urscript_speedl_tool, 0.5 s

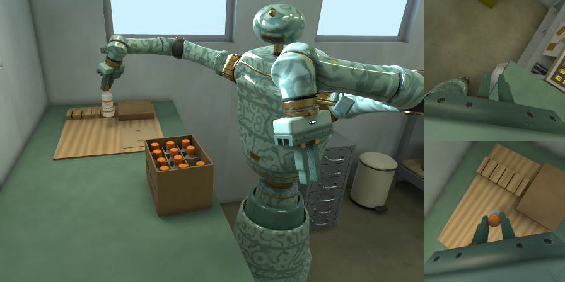R -457 413 1398, -40 89 22, 50 1 87, 25. L 202 323 536, 20 94 -29, -84 1 -55, 16. Base. Camera 617, 2 43 90, 100 -4 0

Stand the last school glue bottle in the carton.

speedl(in_tool([-0.155, -0.083, -0.155, 0.12, -0.01, -0.26]), a=5) # right
rq_move(220) # right
speedl(in_tool([0.000, 0.000, 0.000, 0.00, 0.00, 0.00]), a=5) # left
rq_move(218) # left
set_base([0.000, 0.000, 0.000])
